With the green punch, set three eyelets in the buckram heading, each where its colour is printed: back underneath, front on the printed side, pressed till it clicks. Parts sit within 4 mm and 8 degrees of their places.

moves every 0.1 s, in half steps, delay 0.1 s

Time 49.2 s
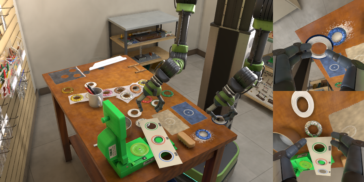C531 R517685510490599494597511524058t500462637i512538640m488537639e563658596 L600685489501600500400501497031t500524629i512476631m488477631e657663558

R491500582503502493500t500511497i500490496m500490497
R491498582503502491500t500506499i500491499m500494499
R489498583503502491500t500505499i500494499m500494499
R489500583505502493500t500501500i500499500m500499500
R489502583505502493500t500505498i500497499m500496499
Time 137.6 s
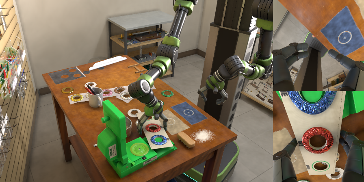C531 R521700488500599489402498479110t500436645i512563647m488563647e542637568 L598685525500600500405500531047t500533630i512468631m488468631e677659572

Rt500512500i500488500m500488500
Rt500512500i500488500m500488500
Rt500505500i500496500m500497500
Rt500515500i500490501m500491501
Rt500526498i500482500m500483500
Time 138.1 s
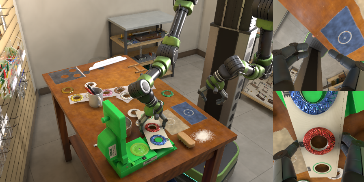C531 R521700488500599489402498479085t500448645i512550646m488550646e542637568 L598685525500600500405500531047t500533630i512468631m488468631e677659572

Rt500529497i500479499m500479499
Rt500531495i500475498m500475498
hold
hold
Rt500529496i500478499
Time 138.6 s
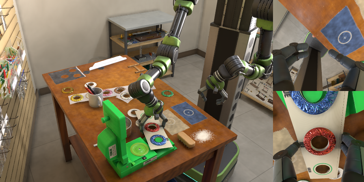C531 R521700488500599489402498479078t500452645i512547646m488548645e542637568 L598685525500600500405500531047t500533630i512468631m488468631e677659572

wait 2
R500488502
R500476500
R501460496496500503500
R504448489488500504500
R501438482479496509500
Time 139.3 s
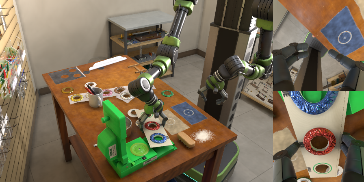C531 R521697488500599488402497479079t500452644i512548645m488548645e542637568 L598685525500600500405500531047t500533630i512468631m488468631e677659572

R495434481472492515500
R482440487467484521500
R471448496464478526500
R464456502462474530500
R462460504462470530500
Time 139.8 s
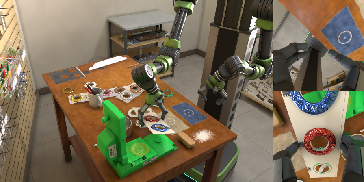C531 R518683484490594467406480473079t500452644i512548645m488548645e545642573 L598685525500600500405500531047t500533630i512468631m488468631e677659572

R460464506464470530500
R461468508468468531500
R461478510473466533500
R462486514477464534500
R464494518481460533500
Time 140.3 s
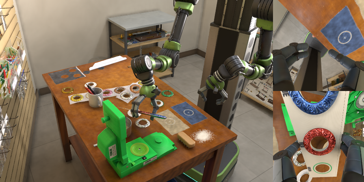C531 R509676484481577440422451461079t500452644i512548645m488548645e547649582 L598685525500600500405500531047t500533630i512468631m488468631e677659572

R465498522485460535500
R470500527489458536500
R474500530491458536500
R477498534493458535500
R480500538495458535500
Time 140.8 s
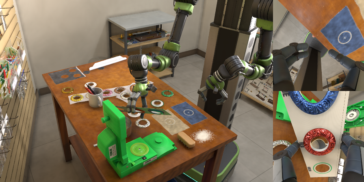C531 R501675488484565425454428448079t500452644i512548645m488548645e547652589 L598685525500600500405500531047t500533630i512468631m488468631e677659572

R483500543497458535500
R485500547500458536500
R488498551504458536500
R488498553506458536500
R491498556508458535500
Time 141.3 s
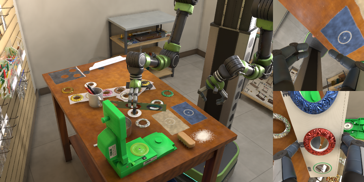C531 R497675497493560420494420440079t500452644i512548645m488548645e549656596 L598685525500600500405500531047t500533630i512468631m488468631e677659572

R493498560508458535500
R494498564510460535500
R494498568512460535500 L498498502
R495498572515460534500 L485500508500504500500
R496498576517460534500 L464500516500508500500
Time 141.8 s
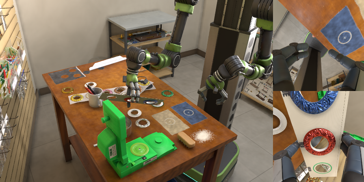C531 R495675511502564423535428440079t500452644i512548645m488548645e552659604 L598685525500600500405500531047t500533630i512468631m488468631e677659572

R494498578521462533500 L435500524500512500500
R495498582523462533500 L412498534500516500500
R495496586525462532500 L397498541500520500500
R494498590527464532500 L389498544500520502500
R494496592531464530500 L389500544500520502500
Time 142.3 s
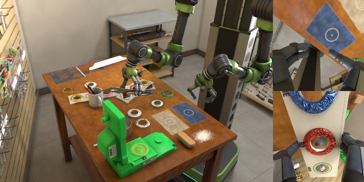C531 R493675529505577436569451447079t500452644i512548645m488548645e557661611 L583685530501600500409501541047t500533630i512468631m488468631e669662560

R495498596533466527500 L389498544500520502500
R495502598536466523500 L389498544500522500500
R493508598540466520500 L389500544500522500500
R493514598543468515500 L389504544500522502500
R493518598545470513500 L391510543500520502500
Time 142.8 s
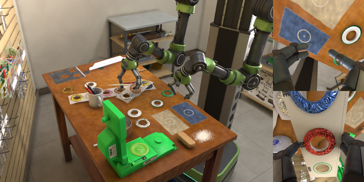C531 R491676551503591459589479460079t500452644i512548645m488548645e562663617 L558685539502600499417502555047t500533630i512468631m488468631e648663551

R495524598546470511500 L395520541500520502500
R497524596546472509500 L403528538500520502500
R496522580539476506500 L422530531502518502500
R498516561529484504500 L445526523502512502500
R499510535516490501500 L470518513500508502500
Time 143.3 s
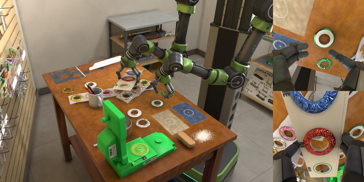C531 R489681573501600492597498478079t500452644i512548645m488548645e567663622 L535690548501600499426502567047t500533630i512468631m488468631e628660548

R502504516508496501500
hold
hold
hold
hold
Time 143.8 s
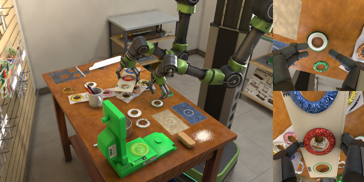C531 R489682578500600500598500482079t500452644i512548645m488548645e568663623 L530692550501600499429501570047t500533630i512468631m488468631e625659548

hold
R504498499 L504498499
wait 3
L504518497
R502498500 L505538495
L505550495
L503546495
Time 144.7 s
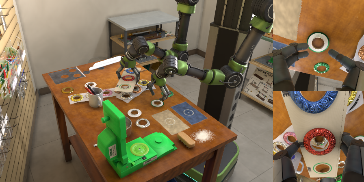C531 R489682577500600500598500482079t500452644i512548645m488548645e568663623 L531695549501600499429501570047t500533630i512468631m488468631e626659548

L504538497
L504528499
L502516502
hold
hold
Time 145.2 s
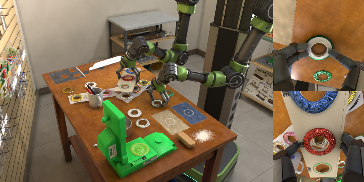C531 R489682577500600500598500482079t500452644i512548645m488548645e568663623 L531703548501600499428501570047t500533629i512468631m488468631e628660549

hold
Lt500501501
L504502501
Lt500492501i500508500m500509500
L505500503t500499500i500501500m500501500
Lt500496499i500502499m500503499
L504502501t500494498i500504499m500504499
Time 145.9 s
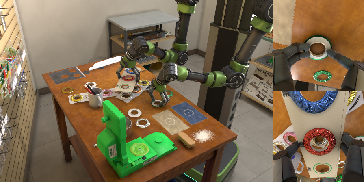C531 R489682577500600500598500482079t500452644i512548645m488548645e568663623 L531703549500600499428501570040t500529629i512472631m488472631e628660549

Lt500493498m500506499
Li500505499m500505499
Lt500496499i500505499m500505499
Lt500498500i500503499m500503499
Lt500498500i500503499m500504499
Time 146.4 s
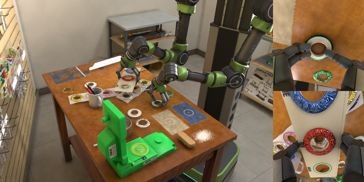C531 R489682577500600500598500482079t500452644i512548645m488548645e568663623 L531703549500600499429501570031t500523627i512475630m488475630e629660549

Lt500497500i500504499
Lm500504499
hold
R502494489500498500500 L502498500
R503484469500492500500 L502492500
R502480439500486500500 L502486500t500496499i500505499m500505499
R502482409500478500500 L502480500
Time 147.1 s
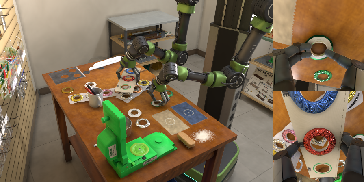C531 R489681574500600500599500485079t500452644i512548645m488548645e567663622 L531703549501600499428501570031t500524628i512475630m488476630e628660549

R502488396500476500500 L502470500
R504492408500480500500 L502456498
R504494437500486500500 L499444480500496500500t500494497
R503496469 L498436446500490500500
R502498489 L496440413500484498500
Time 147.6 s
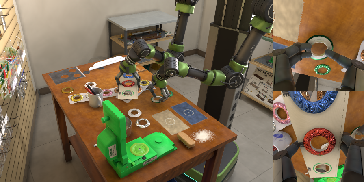C531 R490679555500600501600500499079t500452644i512548645m488548645e559662613 L531694547501600499428501569031t500524629i512476631m488476631e627660548

R502498500498500500500 L495450391500482498500
R502498500 L493464382500480500500
L493478376500480500500
L492488374500482500500
L492494372500482500500
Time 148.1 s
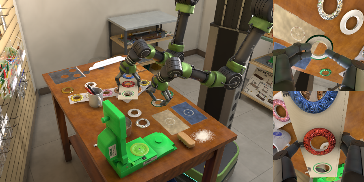C531 R490679555500600500600500500079t500452644i512548645m488548645e559662612 L530685522501600500418501558031t500524628i512475631m488476631e621657541

L494498371498482500500
L494498373498480500500
L494500373498480500500
L492502374500482500500
L492506374500482500500
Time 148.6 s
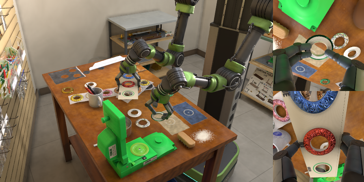C531 R490679555500600500600500500079t500452644i512548645m488548645e559662612 L528685492502600500411501545031t500524628i512475631m488476631e615652529

L493512376498482500500
L495516389498484500500
L496516412498486500500
L499512443
L502506471
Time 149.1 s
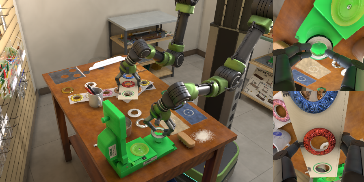C531 R490679554500600500600500500079t500452644i512548645m488548645e559662612 L526689468502600501406502534031t500524628i512475631m488476631e609644516

L501500492498498502500
hold
hold
hold
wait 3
L501498504
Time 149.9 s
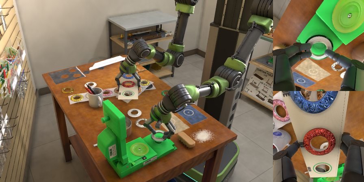C531 R490679555500600500600500500079t500452644i512548645m488548645e559662612 L526689465501600500405501532031t500524628i512475631m488476631e609643515

hold
hold
hold
L502512502496500501500
L503524504494500501500
L503530504494500501500
